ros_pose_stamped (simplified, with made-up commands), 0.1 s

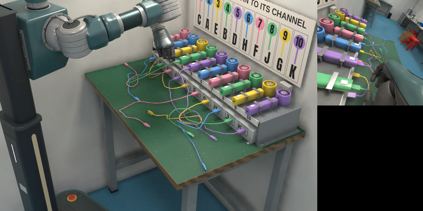R 566 -162 140, 20 -14 -97, -58 -81 0, 11, tips 17 28 106, 17 65 108, 6 44 74, -10 40 66, -21 39 59. Base. Camera -626 -1095 892, 64 54 -55, 65 -76 0
pose: {position: {x: 0.5663, y: -0.1615, z: 0.1399}, orientation: {x: 0.945, y: -0.305, z: 0.116, w: 0.037}}
gripper: {position: 0.0115}
thumb: {thumb_x: 0.0175, thumb_y: 0.0280, thumb_z: 0.1063}
index: {index_x: 0.0174, index_y: 0.0653, index_z: 0.1081}
middle: {middle_x: 0.0064, middle_y: 0.0435, middle_z: 0.0740}
ring: {ring_x: -0.0097, ring_y: 0.0403, ring_z: 0.0658}
little: {little_x: -0.0214, little_y: 0.0391, little_z: 0.0592}
base: {forward: 0.0000, left: 0.0000, turn_left: 0.000}

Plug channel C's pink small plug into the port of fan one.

pose: {position: {x: 0.5673, y: -0.1176, z: 0.1402}, orientation: {x: 0.971, y: -0.205, z: 0.119, w: 0.018}}
gripper: {position: 0.0113}
thumb: {thumb_x: 0.0174, thumb_y: 0.0281, thumb_z: 0.1063}
index: {index_x: 0.0174, index_y: 0.0651, index_z: 0.1081}
middle: {middle_x: 0.0064, middle_y: 0.0436, middle_z: 0.0742}
ring: {ring_x: -0.0097, ring_y: 0.0402, ring_z: 0.0659}
little: {little_x: -0.0209, little_y: 0.0384, little_z: 0.0584}
base: {forward: -0.0001, left: 0.0000, turn_left: 0.000}
